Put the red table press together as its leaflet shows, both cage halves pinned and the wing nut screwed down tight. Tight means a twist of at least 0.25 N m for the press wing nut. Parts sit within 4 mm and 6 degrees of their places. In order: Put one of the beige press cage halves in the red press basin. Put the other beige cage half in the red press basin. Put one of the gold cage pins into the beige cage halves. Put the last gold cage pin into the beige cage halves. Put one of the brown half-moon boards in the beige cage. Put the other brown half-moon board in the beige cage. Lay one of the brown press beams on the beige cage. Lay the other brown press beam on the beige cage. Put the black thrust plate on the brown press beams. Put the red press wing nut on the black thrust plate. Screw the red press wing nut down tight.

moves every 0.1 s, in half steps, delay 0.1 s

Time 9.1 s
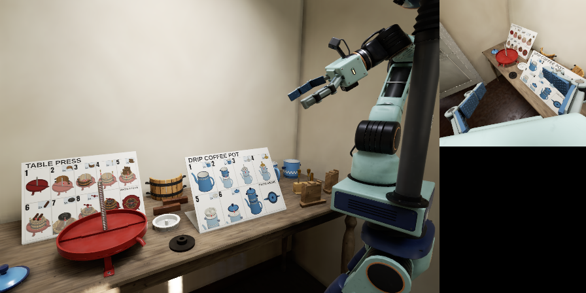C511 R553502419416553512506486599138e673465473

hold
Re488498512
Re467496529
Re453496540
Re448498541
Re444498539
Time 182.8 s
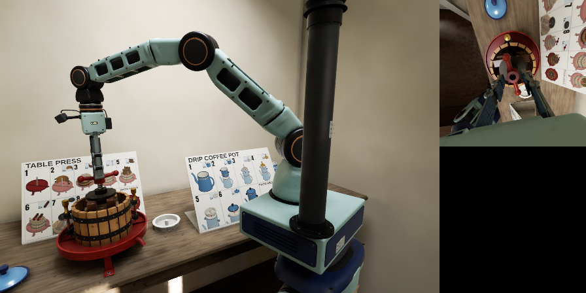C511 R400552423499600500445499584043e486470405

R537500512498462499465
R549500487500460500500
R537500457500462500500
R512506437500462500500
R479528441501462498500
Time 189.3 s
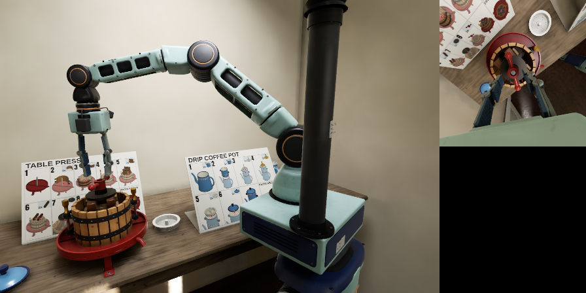C511 R399553423500600503600500502054e486474426

hold
hold
R502512501
R502522501497500501500
R502530501
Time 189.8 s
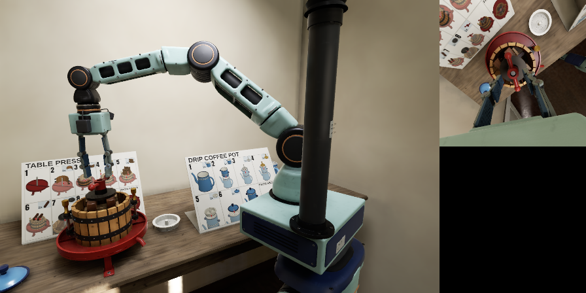C511 R399555423500600502600500502054e486474426

R502534501
R500532500500498500500
R500524500
R500512500
hold
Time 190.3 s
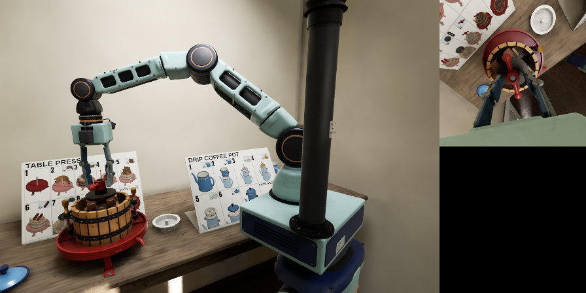C511 R399562423500600501600500503054e486475428

R500500500
R500500500500500500460
R500500500500500500460
R500500500500500500460
R500500500500500500460
R500500500500500500467
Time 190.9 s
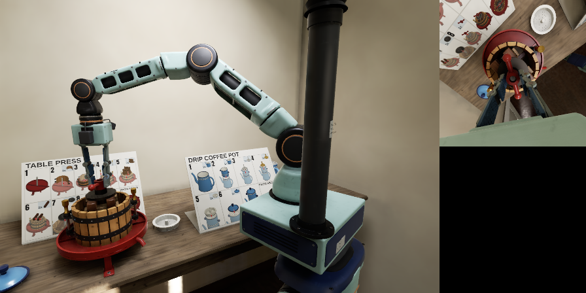C511 R400563423500600501600500503032e486475428

hold
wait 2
R500500500499544502500
R500500500499590502500
R500502500502604501500
R500502500502606501500
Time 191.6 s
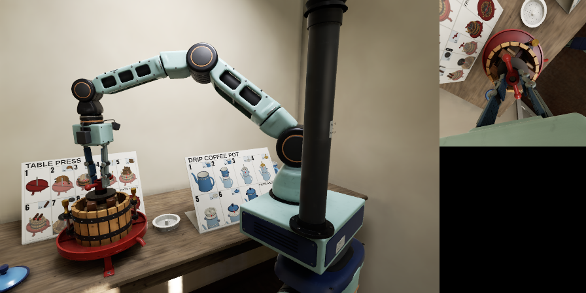C511 R400563423500600500592500461031e486474425

R500502500502608501500
R500500500502602501500
R500500500502578501500
R500500500502558501500
R500500500502548501500
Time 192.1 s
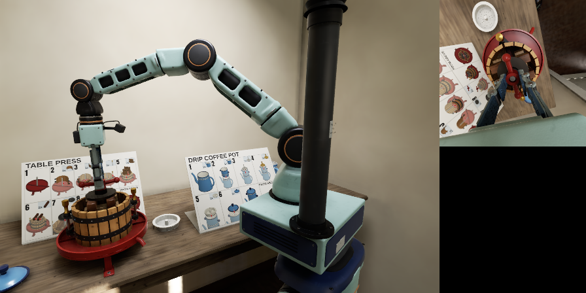C511 R399563423500600501529501404032e485473420

R500500500502546501500
R500500500502544501500
R500500500500546500500
R500500500499546502500
R500500500499546502500
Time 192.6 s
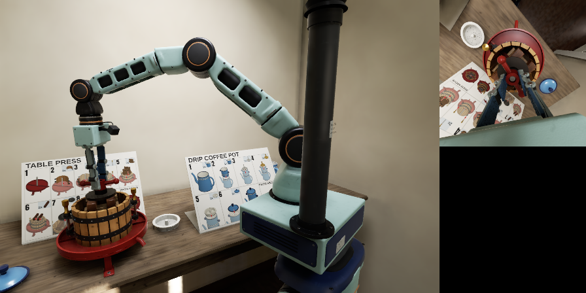C511 R399563423500600501490501400030e485473418

R500500500500544500500
R500500500500546500500
R500500500500548500500
R500500500500546500500
R500500500500536500500
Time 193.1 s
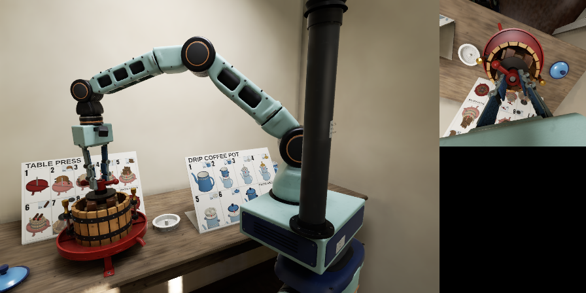C511 R400563423500600501450500413031e485473415

R500500500500526500500
R500500500500498500500
hold
R500500500500496500500
hold
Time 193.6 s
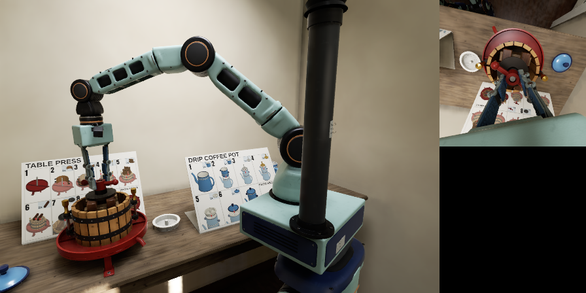C511 R399563423500600501441501419031e485473415

hold
hold
R500500500500500500525
hold
hold
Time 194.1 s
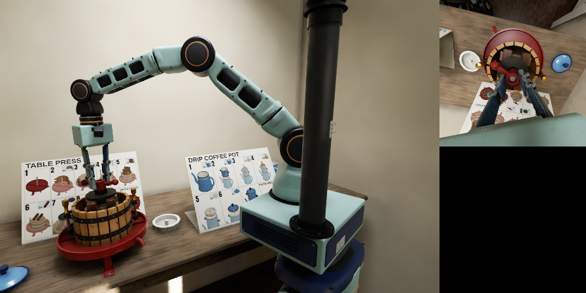C511 R399563423500600501441501419034e485473415

hold
hold
hold
hold
R500490500
R500478500
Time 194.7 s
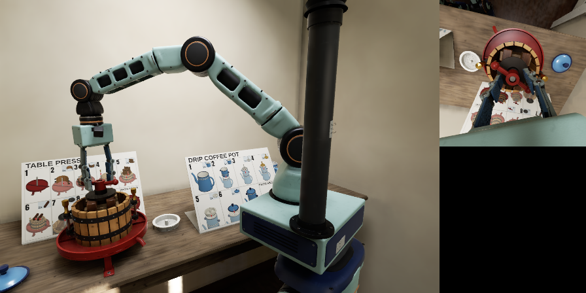C511 R400563423500600501441501419056e485473415

R503460499501496503500
R508448498501492505500
R524436498506478513500
R540428496510462522500
R551426493511452528500
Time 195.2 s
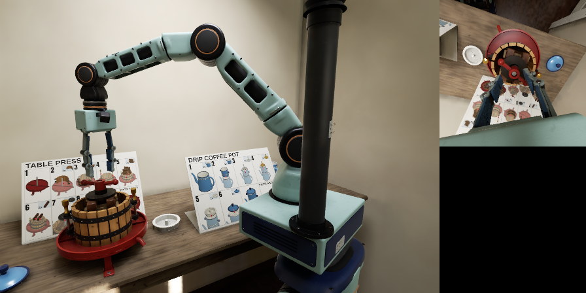C511 R404548423489599504455499410056e498460413

R552434494510448529500
R541450497509458524500
R528466496507472516500
R512484495503486507500
hold
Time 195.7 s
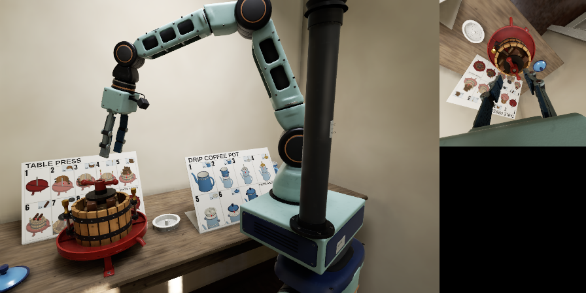C511 R414535421469595505487501401056e520448411

hold
hold
hold
hold
R500500500
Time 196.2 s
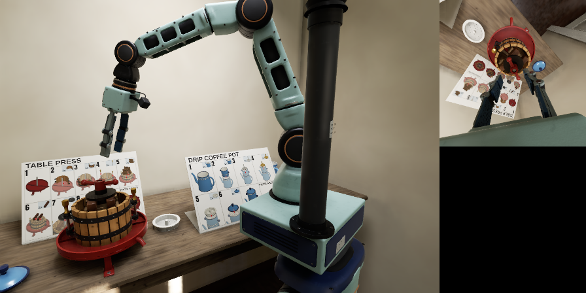C511 R414535421469595505487501401056e521448411

hold
hold
hold
hold
